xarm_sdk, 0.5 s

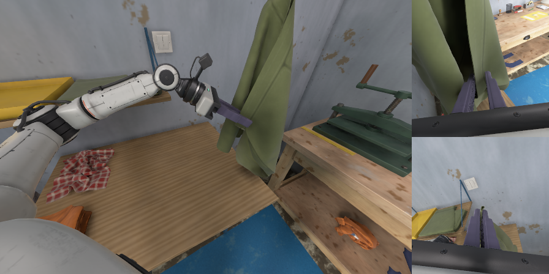R 600 81 1453, 41 86 -31, 71 -51 -47, 3. L 544 90 1160, 41 -76 -50, -88 -47 0, 22. Base. Head 26 37. Camera 148 38 1381, 72 35 -61, 44 -90 0
right.set_servo_cartesian([600.4, 81.2, 1453.2, -123.0, -55.5, 2.5])
right.set_gripper_position(23)
left.set_servo_cartesian([544.3, 90.2, 1160.2, 179.8, -60.0, -61.7])
left.set_gripper_position(143)
base.move(0.0, 0.0, 0.0)
head.move(25.9, 37.3)

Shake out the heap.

right.set_servo_cartesian([600.0, 81.1, 1453.9, -122.8, -55.5, 2.4])
right.set_gripper_position(22)
left.set_servo_cartesian([543.5, 89.7, 1160.2, 179.8, -60.0, -61.7])
left.set_gripper_position(57)
